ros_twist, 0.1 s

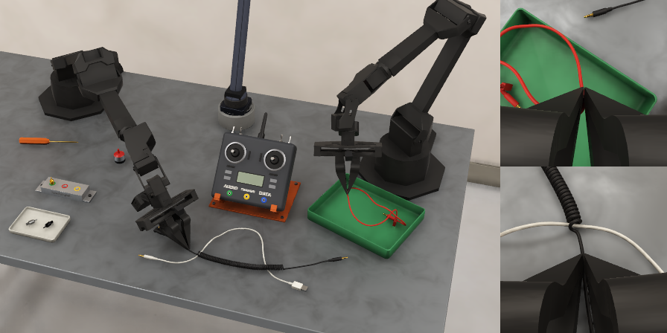R 492 76 12, 25 52 -82, 92 -39 3, 1. L 277 386 97, 40 16 -90, 25 -97 -6, 1. Camera 1545 668 1233, -71 -29 -64, -36 93 -2

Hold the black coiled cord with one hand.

right_twist: {linear: {x: 0.000, y: 0.000, z: 0.000}, angular: {x: 0.00, y: 0.00, z: 0.00}}
right_gripper: {position: 0.000}
left_twist: {linear: {x: -0.123, y: -0.009, z: -0.129}, angular: {x: -0.05, y: 0.05, z: 0.03}}
left_gripper: {position: 0.000}
